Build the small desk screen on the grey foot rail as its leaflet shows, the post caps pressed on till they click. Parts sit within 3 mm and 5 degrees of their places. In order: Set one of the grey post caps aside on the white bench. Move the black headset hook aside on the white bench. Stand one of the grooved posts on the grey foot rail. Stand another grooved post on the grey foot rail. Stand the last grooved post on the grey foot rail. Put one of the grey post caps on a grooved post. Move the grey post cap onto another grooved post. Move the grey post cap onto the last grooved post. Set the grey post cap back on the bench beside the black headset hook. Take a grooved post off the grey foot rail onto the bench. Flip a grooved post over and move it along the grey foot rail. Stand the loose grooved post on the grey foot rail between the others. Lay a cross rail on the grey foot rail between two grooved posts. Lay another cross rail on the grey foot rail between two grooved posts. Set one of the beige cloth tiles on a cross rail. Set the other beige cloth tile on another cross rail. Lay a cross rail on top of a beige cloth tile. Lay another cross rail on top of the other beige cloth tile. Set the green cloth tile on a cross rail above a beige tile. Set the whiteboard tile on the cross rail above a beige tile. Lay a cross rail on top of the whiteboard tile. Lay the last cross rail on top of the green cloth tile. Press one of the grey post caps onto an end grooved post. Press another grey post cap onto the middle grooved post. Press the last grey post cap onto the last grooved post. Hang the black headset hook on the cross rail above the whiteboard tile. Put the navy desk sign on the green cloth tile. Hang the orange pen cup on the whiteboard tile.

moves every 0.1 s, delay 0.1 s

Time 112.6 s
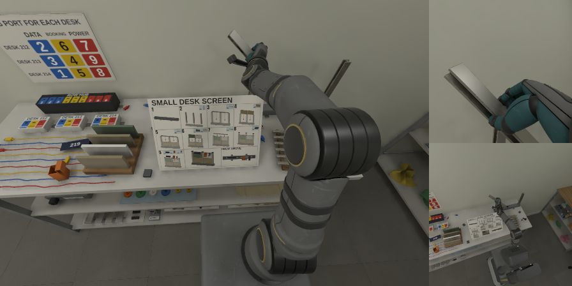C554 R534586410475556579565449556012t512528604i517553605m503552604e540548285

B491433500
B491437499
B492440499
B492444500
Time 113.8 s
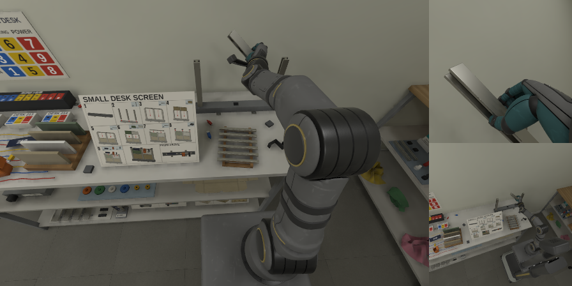C554 R534586410475556579565449556012t512528604i517553605m503552604e539548285

B499493500
hold
hold
hold
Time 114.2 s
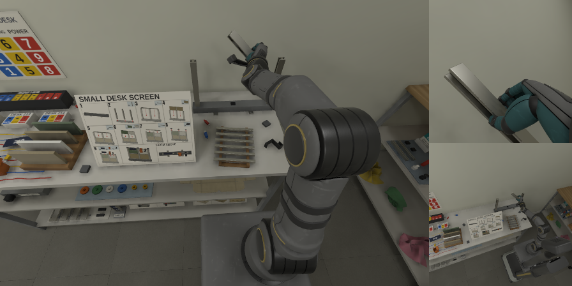C554 R534586410475556579565449556012t512528604i517553605m503552604e540548285

hold
R496500503504502503500t503517494m501494498
R490502506509503506500
R485507511514504509500
R483513514517504512500
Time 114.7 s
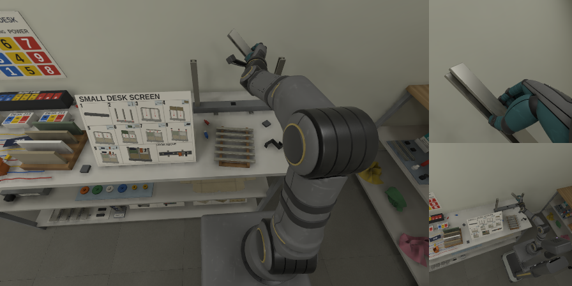C554 R533586411475551582568449553012t513528604i517553605m504551604e539549287

R483521516520505513500
R484527516521505514500
R484532515521505515500
R485535513521506515500
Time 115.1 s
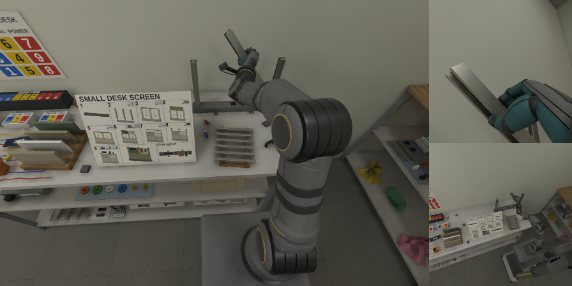C554 R528591416474530592577450538012t513528604i517553605m504551604e537555299

R484537511521506514500
R485538509521507514500
R485538507521507513500
R486538506521508514500
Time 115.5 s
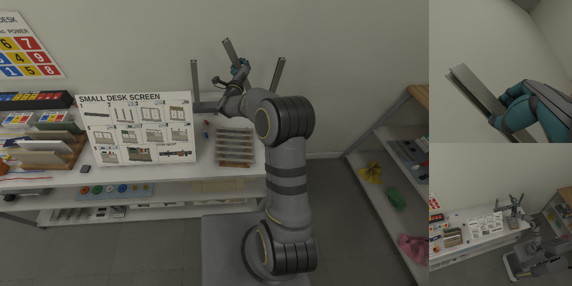C554 R523602420477505597587456522012t513528604i517553605m504551604e533568313

R486538504521509513500
R487536503521509513500
R488532501518508511500
R491526500515507509500
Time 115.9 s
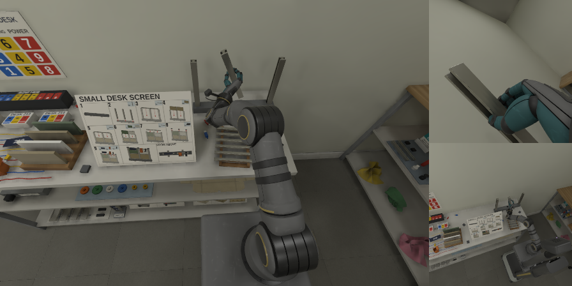C554 R519613422487481597594466505012t513528604i517553605m504551604e527586322

R494517499510505506500
hold
hold
R501500500501500501500
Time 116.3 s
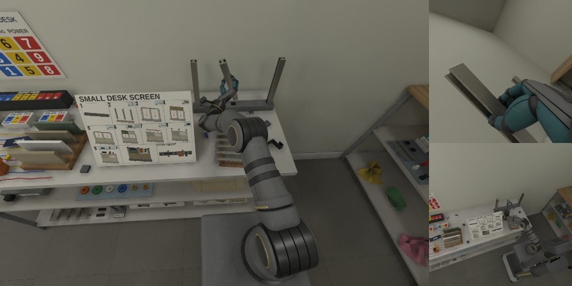C554 R517618422494470595596472497012t513528604i517553605m504551604e524594324

hold
hold
R501507500499499500500
R501515499499498501500
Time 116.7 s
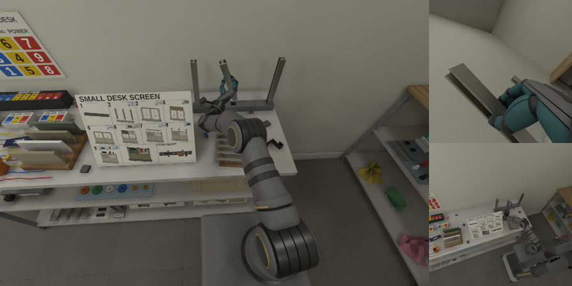C554 R517618422494469595596472497012t513528604i517553605m504551604e524594324

R501518499498498501500
R501516499498499502500
R501510500496500503500
R501505500494500505500
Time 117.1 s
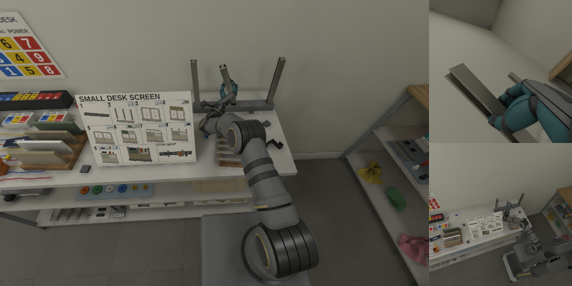C554 R517623421493472596597474499012t513528604i517553605m504551604e524597325

R503501502493500506500
R505498504493500507500
R507497507493500507500
R508496508493500507500
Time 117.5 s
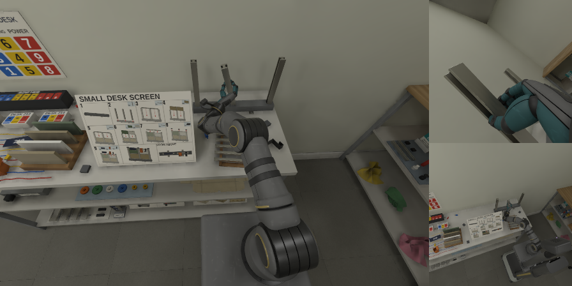C554 R518624423495478597598481501012t512528604i517553605m504551604e526594325

R509496509493500506500t504517494i499485494
R509496509493500506500
R509496509493500506500
R509495509493500506500
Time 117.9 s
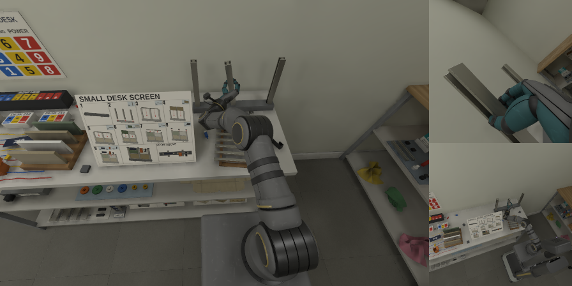C554 R520623426496485599599487502012t512528604i517553605m504551604e528591324

R509496509493500506500
R509496509493500506500
R509497509493499506500
R509498509493500507500
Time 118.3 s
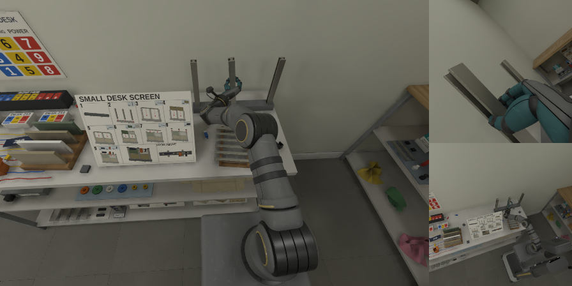C554 R523623429497492600600493503012t512528604i516553605m504551604e530588324

R509499509494500506500
R509498509494500506500
R509498509494500506500
R509498509494500506500
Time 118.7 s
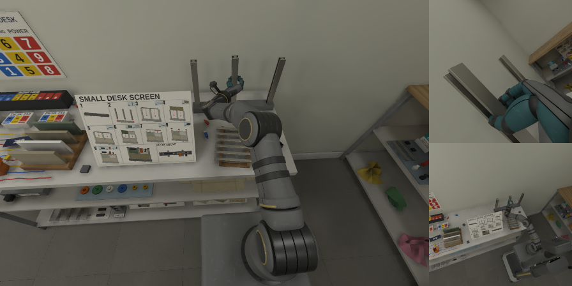C554 R525623431497499600600500503012t512528604i516553605m504551604e532587324

R507501506497500503500
R505504504500500500500
hold
hold
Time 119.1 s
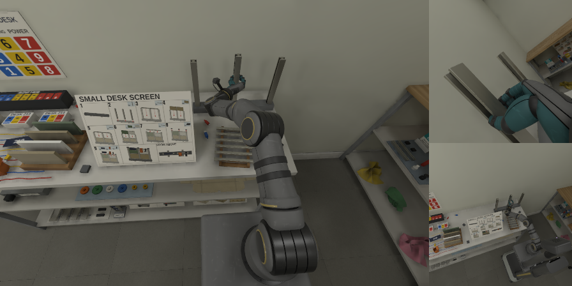C554 R527624433497501600600501503012t513528604i516553605m504551604e533588324

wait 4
R500499499
hold
hold
hold
R501505500
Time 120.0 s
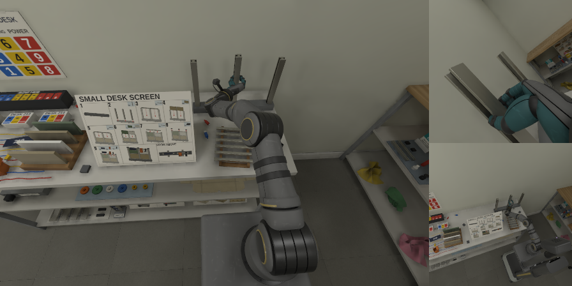C554 R527624433497501600600501503012t513528604i516553605m504551604e533588324

R501511500
R501514500
R501514500
hold
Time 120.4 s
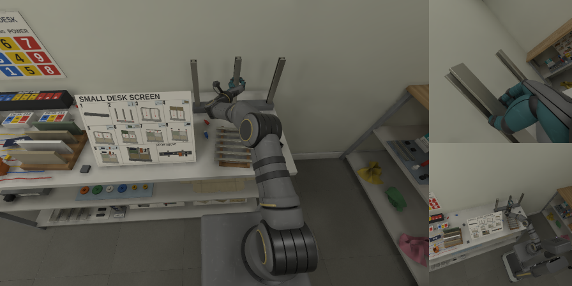C554 R527627433497501600600501503012t513528604i516553605m504551604e532591325

hold
hold
hold
Rt502508498i501492498m500497499
Rt499500500i500499500m500499500
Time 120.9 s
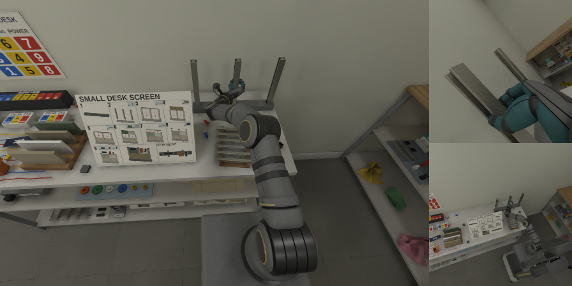C554 R527629433497500600600501503012t513528604i516553605m504551604e532591325

R501500500t500499500i500501500m500501500
Rt500499500i499502500m500502500
Rt500499500i499503500m500503500
Rt500498500i500503500m500504500
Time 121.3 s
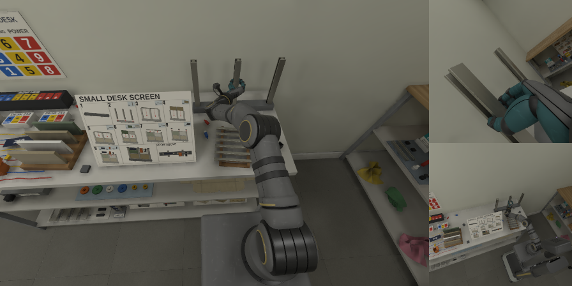C554 R527629433497500600600501503017t513525604i516556605m504553604e532592325

Rt500490500i500510500m500511501
Rt500489500i501511500m500515501
Ri501508500m500515500
Ri501502500m500506500
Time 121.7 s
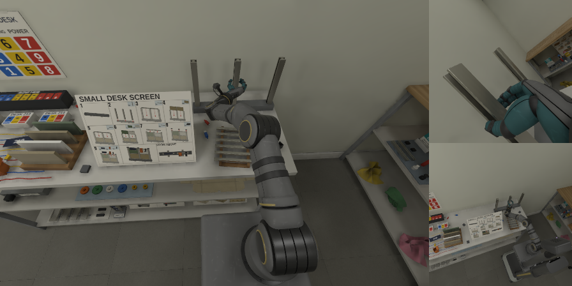C554 R527629433497500600600501503035t512517604i517565605m504564605e532592325

Rm500499500
hold
R501500493
R501500481
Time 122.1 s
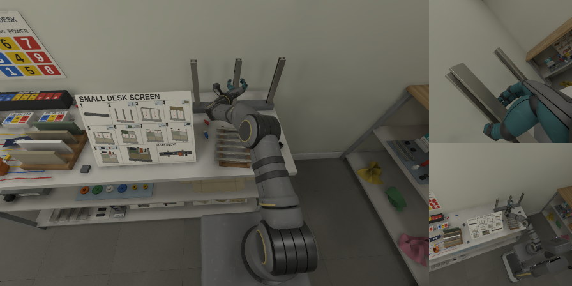C554 R527629433497500600600501503039t512514604i517566605m504566605e532591325

R501499470
R501499463
R502499467
R502499478
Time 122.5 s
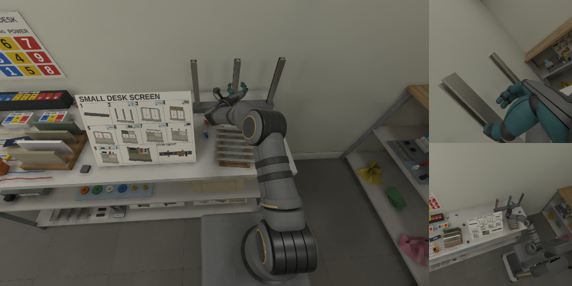C554 R527629423497500600600501503039t512514604i517565605m504565605e534583323

hold
hold
hold
hold
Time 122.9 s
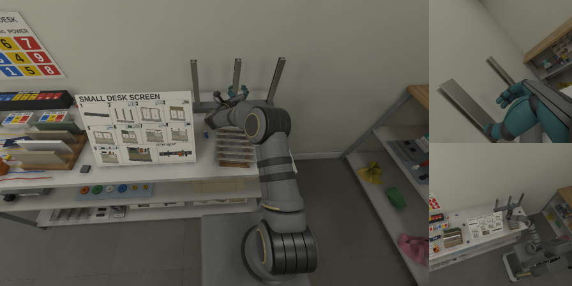C554 R528629421497500600600501503039t512514604i517565605m504565605e534582322

R504502499497496497500t500497500i500502500m500503500
R508505498495493493500
R512508498492489488500
R515509497490487485500
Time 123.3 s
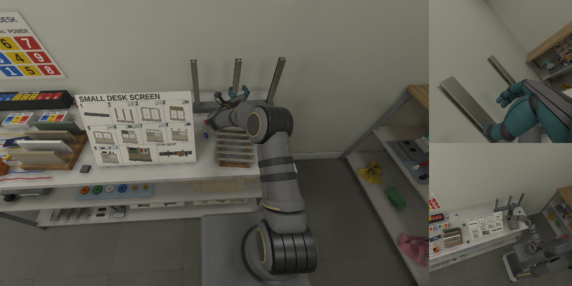C554 R529630420492505600600496509044t512511604i517567605m504568605e536580321

R516510497488485484500
R516509496486485484500
R516509496485485484500
R515508497485485484500
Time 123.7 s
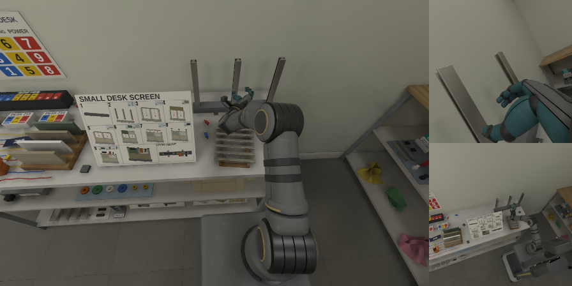C554 R533633419478520595595481526044t512511604i517567605m504568605e540575318

R515508497484485484500
R514507497484486484500
R515507496483486484500
R514507496483486485500
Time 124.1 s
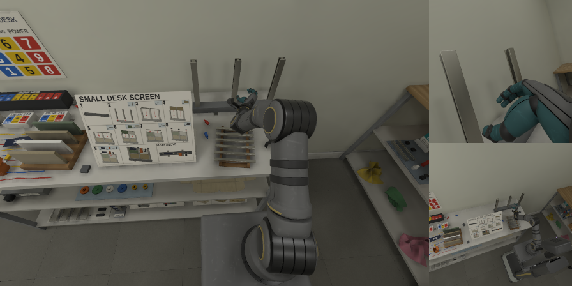C554 R537636418470540586585471543044t512511604i517567605m504568605e543570315

R514506497483486486500
R514506497482486486500
R513506497482486486500
R513505497482486486500
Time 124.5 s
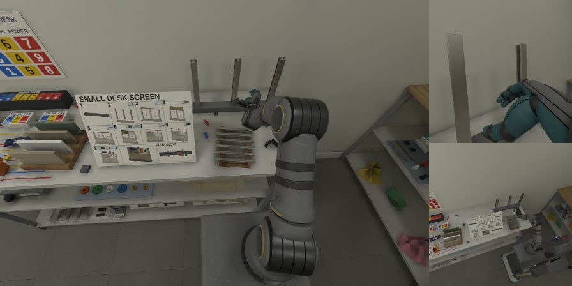C554 R541639417465560572573469561044t512511604i517567605m504568605e545566311

R513506497482485487500
R513505497481485488500
R513506497481485488500
R513506497481485488500
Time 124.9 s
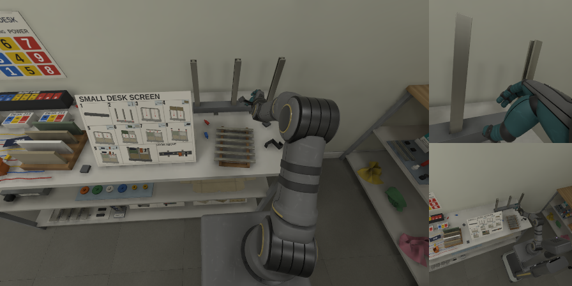C554 R544642416465577553558473577044t512511604i517567605m504568605e548564309

R513506497481484489500
R513507497482484489500
R513507497482484490500
R514507497482484490500
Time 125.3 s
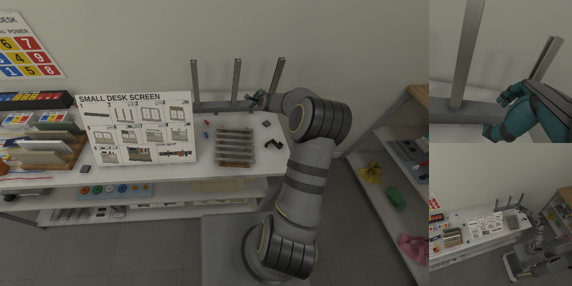C554 R548645414468589531541483590044t512511604i517567605m504568605e554566309

R514506497482483491500
R515507497483482491500
R515507496484481492500
R515508496485480492500
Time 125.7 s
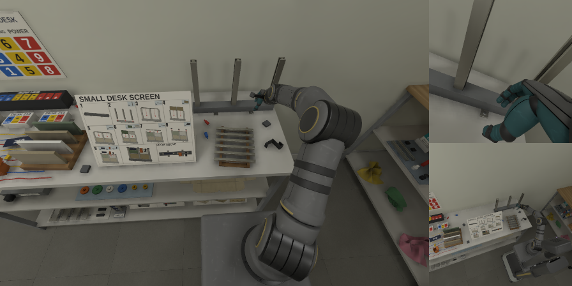C554 R552647412474596508522498597044t512511604i517567605m504568605e562571311

R515509495486479493500
R515510495487478493500
R516510494489477494500
R516510494491476494500
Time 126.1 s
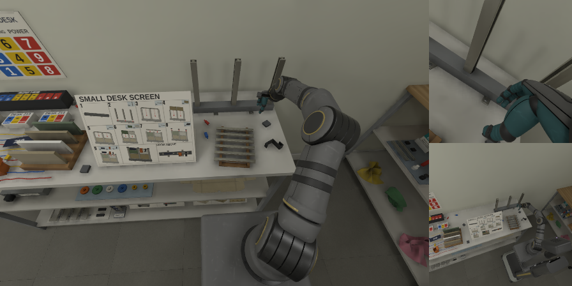C554 R557650410482598489500511599044t512511604i517567605m504568605e566578314

R516510493495475495500
R516511492499474495500
R516511492503475496500
R515510492506475496500
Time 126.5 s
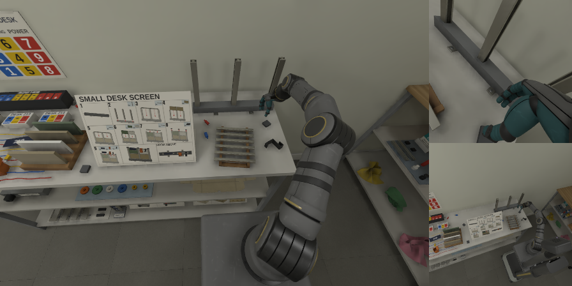C554 R562654408492598482474515595044t512511604i517567605m504568605e570585316

R515510492510477496500
R514509492512478496500
R512508493513481497500
R509506495512485498500
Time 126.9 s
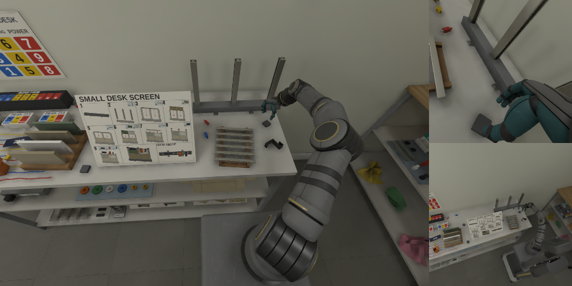C554 R567657406499600492452506588044t512511604i517567605m504568605e577587313

R506504497509490499500
hold
hold
hold
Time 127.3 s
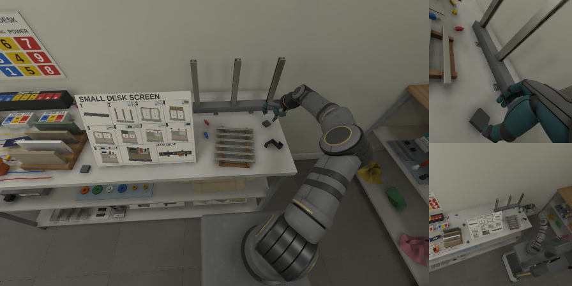C554 R568658405500600500445500583044t512511604i517567605m504568605e580588311

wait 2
R499510500
R499521501
R499529501
R499530501
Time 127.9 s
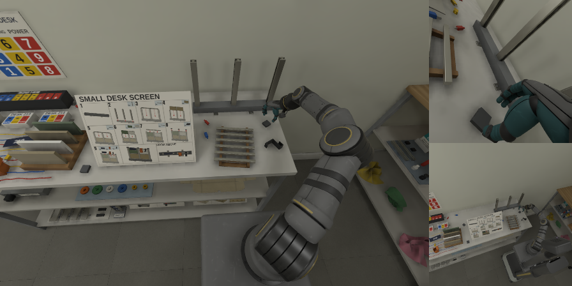C554 R568661405500600500445500583044t512511604i517567605m504568605e580590312

R500526500
R500521500
R500514499
hold
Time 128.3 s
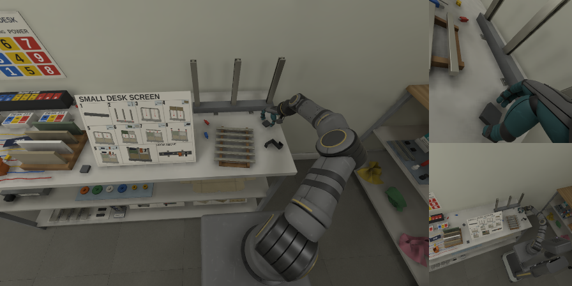C554 R568669405500600500445500583044t512511604i517567605m504568605e581594313

hold
Rt500503500i500497500m500498500
Rt500506500i500495500m500495500
hold
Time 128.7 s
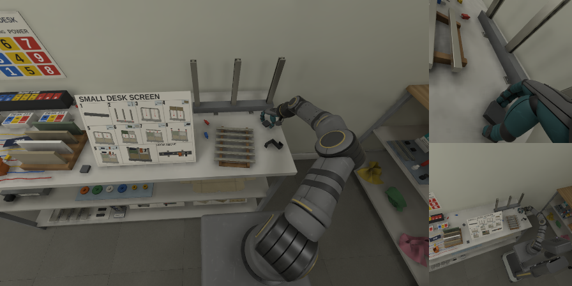C554 R568670405500600500445500583042t512512604i517566605m504568605e581594313

Rt500505500i500495500m500496500
Rt500504500i500495500m500496500
Rt500504500m500496500
Ri500496500m500496500
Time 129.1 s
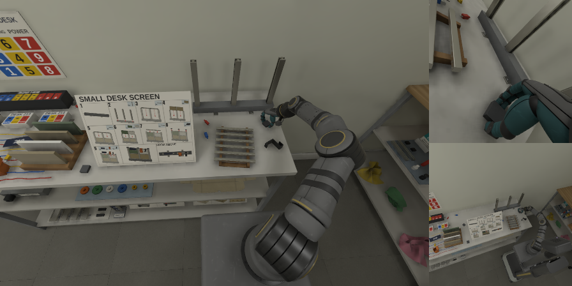C554 R568670405500600500445500583031t512518604i517560605m504562605e581594313

Rt500499500i501500500m500496500
Rm500496500
Rt500502500i500498500m499500500
Rt501508499i500496499
